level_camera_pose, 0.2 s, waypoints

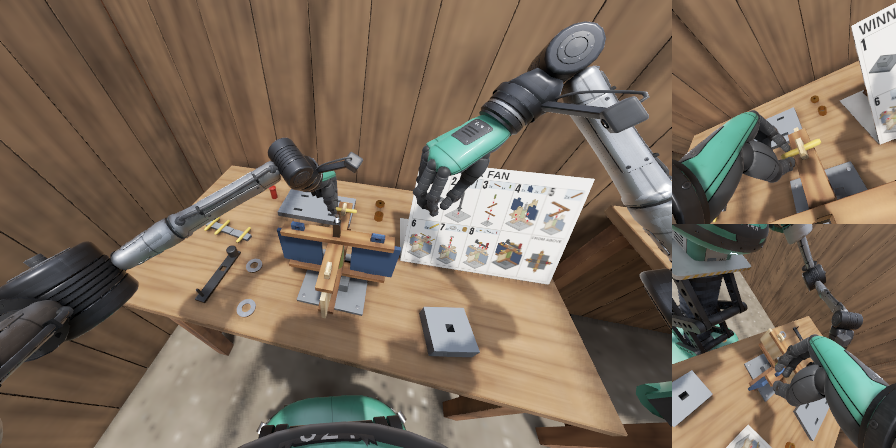R 177 255 286, 0 100 0, -96 0 -28, 11, tips 15 34 124, 24 60 125, 7 60 125, -10 40 66, -21 39 60. L -3 387 428, 23 97 -2, -12 1 -99, 3, tips 15 -33 124, 16 -58 126, 7 -45 63, -11 -43 55, -22 -42 51. Base. Head -3 41. Camera 590, 0 73 69, 100 -1 0
R544564322500600500404500472011t500500500i500500500m500500500r500500500l500500500 L499597357523597498488501401003t500500500i500500500m500500500r500500500l500500500 B500500500 E500500

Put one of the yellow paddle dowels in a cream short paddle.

Rt500499500m500501500 L498593357523597498488501401010t500506500i499492500m500502503r500502504l501501503
